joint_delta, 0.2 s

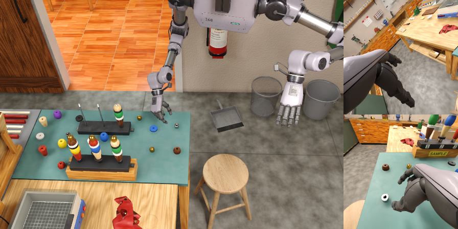R joints -31 10 107 37 -39 5, 279 -228 72, 0 51 -86, 99 -13 -8, 33, tips 15 13 124, 23 79 126, 5 44 74, -11 40 66, -27 38 60. L joints 4 74 125 -122 71 -144, 418 341 433, 0 0 -100, -100 0 0, 96, tips 15 12 123, 26 -105 124, 5 -106 125, -16 -106 122, -40 -102 103. Torso joints 801. Base. Camera 1455 284 1482, -63 -26 -73, -34 94 -5

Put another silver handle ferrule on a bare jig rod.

R482470490468535515501t500500500i500500500m500500499r500500500l500500500 L501499500499501500500 B500500500
